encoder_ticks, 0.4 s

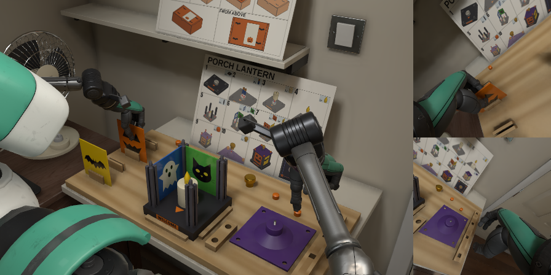R joints 90 77 -67 121 -110 78 -133, 493 -292 1045, 0 0 -100, 100 -6 0, 40, tips 15 19 124, 24 74 126, 7 74 125, -10 40 66, -21 40 59. L joints 107 62 -106 98 70 -51 41, 596 283 935, 0 0 -100, -100 7 0, 0, tips 15 -37 124, 21 -53 125, 4 -52 125, -13 -50 122, -28 -51 110. Torso joints 240. Base. Camera -119 -508 1556, 69 51 -52, 59 -81 0
3074,2928,1280,3420,797,2937,529,40,15,19,124,24,74,126,7,74,125,-10,40,66,-21,40,59,3263,2754,840,3160,2840,1466,2514,0,15,-37,124,21,-53,125,4,-52,125,-13,-50,122,-28,-51,110,240,0,0,2048

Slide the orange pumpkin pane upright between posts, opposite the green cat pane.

3068,2929,1276,3421,793,2930,531,40,15,20,124,24,74,126,7,74,125,-10,40,66,-21,40,59,3292,2754,842,3163,2865,1441,2501,0,16,-45,122,21,-52,124,4,-49,124,-13,-47,121,-27,-49,109,244,0,0,2048
